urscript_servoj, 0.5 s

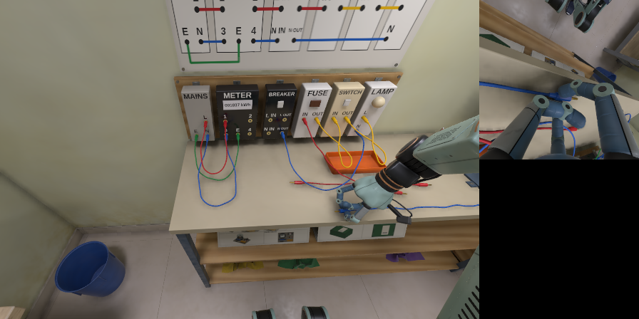R joints 32 12 114 28 58 -139, 353 -132 0, 0 35 -94, 2 94 35, 18, tips 0 28 102, 11 1 131, -12 3 131. Torso joints 106. Base. Camera 75 205 535, 70 -4 -72, -6 -100 0
servoj([0.5527, 0.2073, 1.9914, 0.4907, 1.0137, -2.4225])
rq_move(222)
set_thumb([0.000, 0.028, 0.102])
set_index([0.011, 0.001, 0.131])
set_middle([-0.012, 0.003, 0.131])
set_torso([0.106])
set_base([0.000, 0.000, 0.0000])

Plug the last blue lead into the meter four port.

servoj([0.5208, 0.1231, 1.9561, 0.4904, 1.0799, -2.2491])
rq_move(248)
set_index([-0.001, 0.001, 0.125])
set_middle([-0.001, 0.002, 0.125])
